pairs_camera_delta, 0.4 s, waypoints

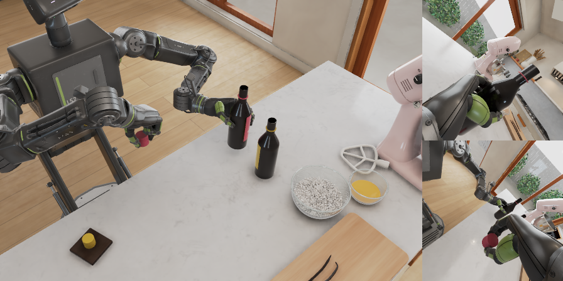R -175 -5 1065, 0 70 72, 59 -58 56, 23, tips 15 27 124, 23 66 126, 6 64 124, -11 43 56, -22 42 51. L 91 -62 1287, 47 63 -61, -88 34 -33, 52, tips 14 -17 124, 20 -84 125, 4 -84 125, -13 -84 122, -28 -87 109. Camera 1044, 1 -70 -71

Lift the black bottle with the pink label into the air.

R: position x=-61 y=-5 z=-76 rotation rx=-0.3 ry=-8.1 rz=-7.8 grip=-15 thumb thumb_x=+4 thumb_y=+30 thumb_z=-11 index index_x=-2 index_y=-19 index_z=-7 middle middle_x=+0 middle_y=-11 middle_z=-5 ring ring_x=+0 ring_y=+0 ring_z=+0 little little_x=+1 little_y=-1 little_z=+1 | L: position x=-78 y=+43 z=-43 rotation rx=+0.4 ry=+8.6 rz=+9.0 grip=-15 thumb thumb_x=+5 thumb_y=-52 thumb_z=-24 index index_x=+0 index_y=+30 index_z=-6 middle middle_x=+1 middle_y=+22 middle_z=-5 ring ring_x=+1 ring_y=+8 ring_z=-1 little little_x=+0 little_y=+2 little_z=+0
